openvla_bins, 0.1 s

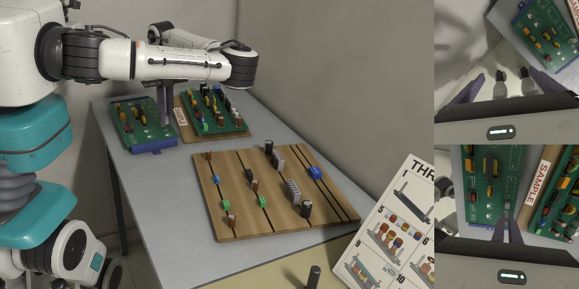R -156 -82 1180, -3 84 54, 92 -20 35, 11. L -448 -200 1152, -3 84 54, 97 15 -17, 128. Base. Camera 643, 3 -84 -54

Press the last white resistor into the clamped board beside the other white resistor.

127 130 130 128 128 128 0 128 128 128 128 128 128 255 128 128 128
